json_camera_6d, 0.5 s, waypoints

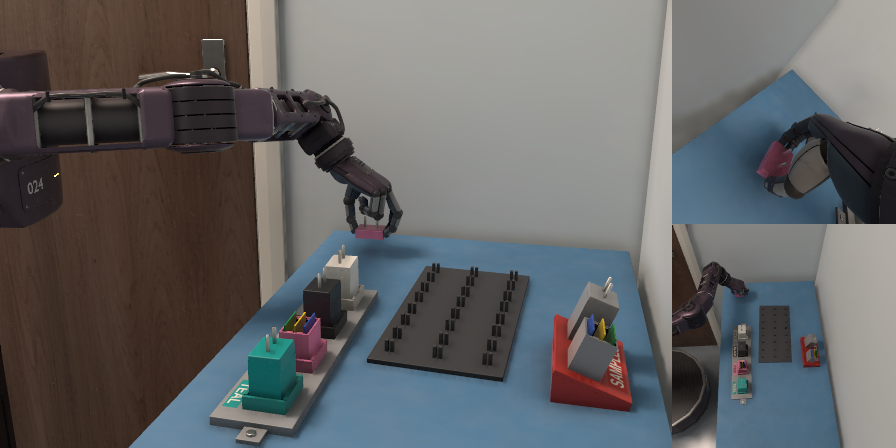R 55 6 1201, 2 96 29, 97 6 -25, 39, tips 12 14 104, 20 65 105, 5 65 105, -9 34 51, -18 33 46. Base. Camera 400, -2 -96 -29
{"arm": {"position": [0.055, 0.006, 1.201], "rotation": [0.260, -0.288, 0.922, 0.965, 0.058, -0.254], "gripper": 0.039, "thumb": [0.012, 0.014, 0.104], "index": [0.020, 0.065, 0.105], "middle": [0.005, 0.065, 0.105], "ring": [-0.009, 0.034, 0.051], "little": [-0.018, 0.033, 0.046]}, "base": [0.000, 0.000, 0.000]}

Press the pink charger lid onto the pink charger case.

{"arm": {"position": [0.032, -0.012, 1.102], "rotation": [-0.098, -0.292, 0.951, 0.995, -0.041, 0.090], "gripper": 0.024, "thumb": [0.015, 0.036, 0.099], "index": [0.019, 0.052, 0.103], "middle": [0.004, 0.053, 0.102], "ring": [-0.008, 0.035, 0.048], "little": [-0.018, 0.035, 0.043]}, "base": [0.000, 0.000, 0.000]}
